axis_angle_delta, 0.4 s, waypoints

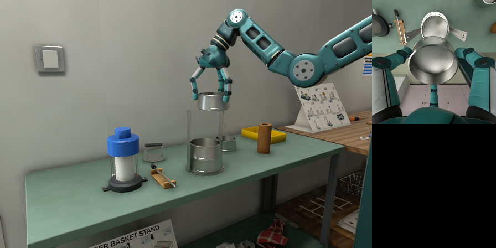R 93 -558 273, 1 0 -100, -61 80 -1, 102, tips 0 -60 153, 49 29 153, -53 31 153. Base. Camera 831 -138 363, -79 -57 -22, -59 81 0

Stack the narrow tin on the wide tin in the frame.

position: -1.8 -3.5 0.7; rotation: -0.02 -0.01 -1.00 2.0; gripper: 8.7; thumb: 0.0 0.8 0.0; index: -1.1 -0.7 0.0; middle: 1.2 -0.7 0.0
base: 0.0 0.0 0.0
